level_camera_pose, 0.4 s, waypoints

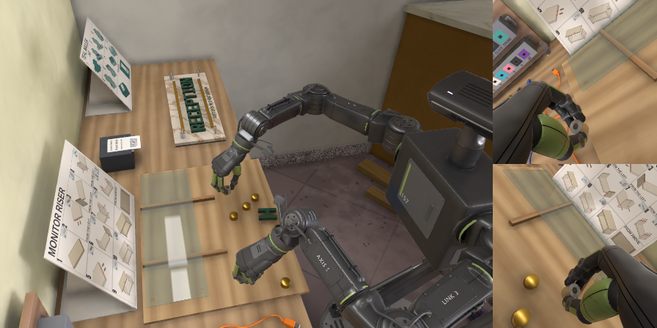R -46 890 928, 1 100 0, -85 0 -53, 12, tips 15 33 124, 24 59 125, 6 61 125, -10 43 56, -22 42 51. L 24 887 607, 0 100 0, 98 0 22, 11, tips 15 -33 124, 24 -59 126, 6 -59 125, -10 -43 55, -22 -42 50. Base. Camera 984, 1 65 76, 100 -1 0
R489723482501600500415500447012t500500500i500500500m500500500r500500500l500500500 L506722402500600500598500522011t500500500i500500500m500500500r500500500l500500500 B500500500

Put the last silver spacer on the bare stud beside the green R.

R489722482500600500415500447000t502517494i499492497m500492497 L506721402500600500598500522000t501484495i498509497m500508496l501500500 B500451500
